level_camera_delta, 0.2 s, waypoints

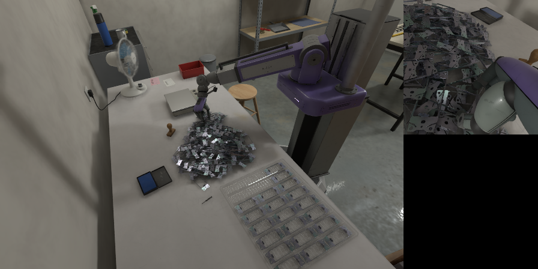R -39 778 971, 32 93 -20, -66 7 -75, 14, tips 15 23 122, 15 71 123, 7 33 78, -8 29 70, -16 30 61. Base. Camera 819, -6 68 73, 100 9 0

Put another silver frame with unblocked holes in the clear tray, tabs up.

R501497500500500500486t501520494i502480496m500499496r500499496l501500498
